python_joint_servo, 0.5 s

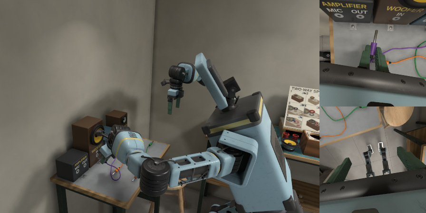R joints 154 20 -89 95 -58 99 -102, 429 -47 271, 0 0 -100, 0 -100 0, 110. L joints 126 59 -92 99 76 -67 36, 626 332 85, 49 -7 -87, -14 -99 0, 13. Torso joints 357. Camera 16 1095 742, 38 -86 -36, -90 -42 6
right.servo_j([2.685, 0.346, -1.552, 1.661, -1.004, 1.725, -1.777])
right.gripper.move(0.110)
left.servo_j([2.197, 1.029, -1.613, 1.731, 1.329, -1.164, 0.624])
left.gripper.move(0.013)
torso.move(0.357)

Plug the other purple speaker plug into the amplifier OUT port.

right.servo_j([2.682, 0.347, -1.554, 1.664, -1.005, 1.722, -1.776])
left.servo_j([2.161, 0.981, -1.655, 1.643, 1.236, -1.140, 0.798])
left.gripper.move(0.000)
torso.move(0.359)
